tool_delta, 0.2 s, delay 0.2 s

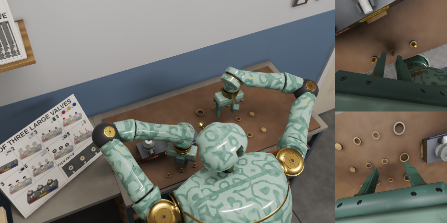R 254 1203 978, -2 100 0, -93 -1 -37, 62. L 62 1281 764, -1 100 0, 97 1 -22, 24. Base. Camera 1348, 0 78 63, 100 -1 0

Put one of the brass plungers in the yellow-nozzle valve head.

R500500500500500500500 L499503503500500500500 B500500500
